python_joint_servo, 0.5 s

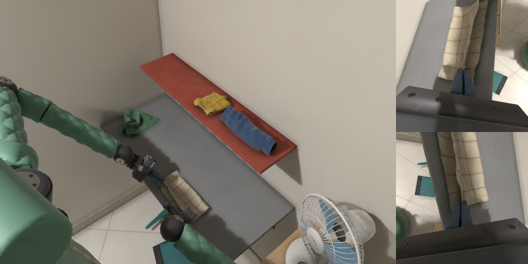R joints 57 19 -98 122 -164 79 9, 520 182 29, 52 35 -78, 82 6 57, 2. L joints 69 89 -113 125 66 -8 121, 524 411 29, 51 -54 -68, -81 -2 -59, 2. Torso joints 748. Base. Camera 208 -330 1164, 39 57 -72, 82 -57 0
right.servo_j([0.992, 0.333, -1.719, 2.128, -2.867, 1.383, 0.149])
right.gripper.move(0.002)
left.servo_j([1.209, 1.554, -1.970, 2.184, 1.143, -0.145, 2.117])
left.gripper.move(0.002)
torso.move(0.748)
base.move(0.000, 0.000, 0.000)

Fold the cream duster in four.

right.servo_j([1.034, 0.335, -1.657, 2.122, -2.719, 1.377, 0.113])
right.gripper.move(0.000)
left.servo_j([1.261, 1.554, -1.937, 2.171, 1.538, -0.252, 1.810])
